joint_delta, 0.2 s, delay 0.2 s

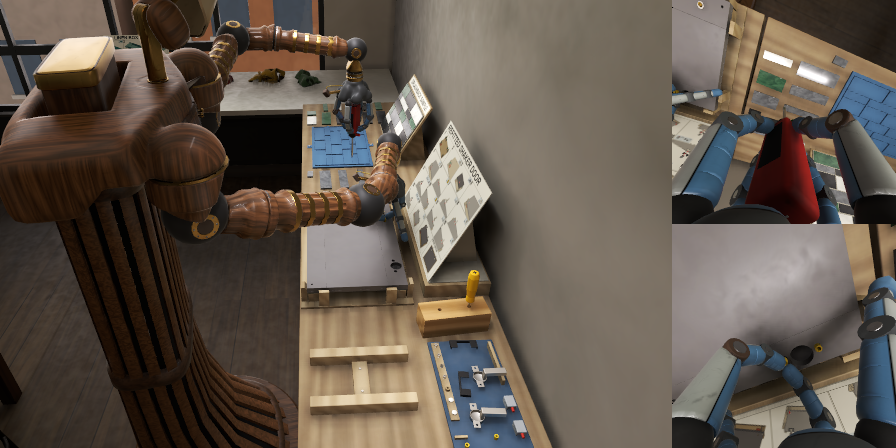R joints -19 70 -76 52 65 -88 58, 655 312 76, 0 0 -100, 98 19 0, 2, tips 0 -11 164, 138 0 164, 0 11 163, -139 0 163. L joints 79 102 -99 89 102 -82 -26, 619 644 281, -2 -1 -100, -83 56 1, 35, tips 0 29 177, 30 -3 177, 2 -26 177, -26 -2 176. Torso joints 402. Base. Camera 181 -1121 1097, 17 80 -57, 98 -21 -1

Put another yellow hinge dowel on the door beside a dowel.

R499497500496498504498498t500501499i503500497m500498498r497500497 L500501501500501499500485t499475485i465500479m502534478r535500477 B500500500
